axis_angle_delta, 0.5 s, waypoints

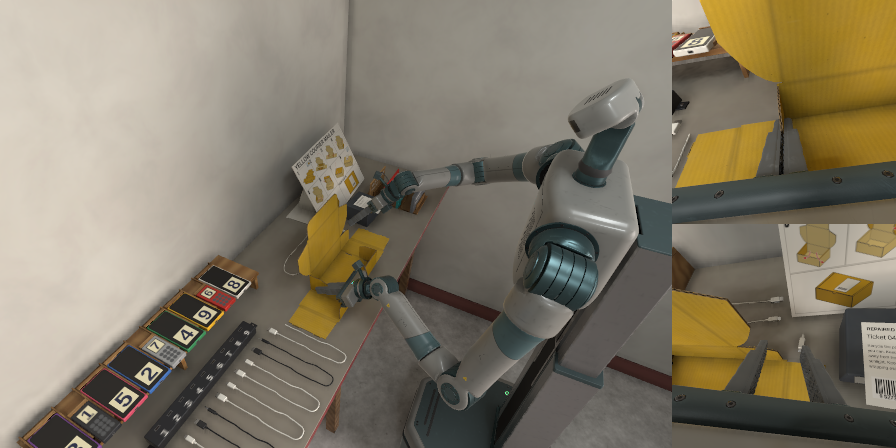R 684 -217 94, 63 20 -75, -6 -95 -31, 50. L 672 101 27, 86 -5 -51, -6 -100 0, 2. Base. Camera 253 928 1096, 31 -70 -64, -91 -42 2

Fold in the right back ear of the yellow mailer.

right position: 2.7 0.0 -4.7; rotation: 0.05 -0.96 -0.28 3.7
left position: 0.0 0.1 -0.4; rotation: 0.23 -0.71 0.66 0.4; gripper: 0.0
base: 0.0 0.0 0.0
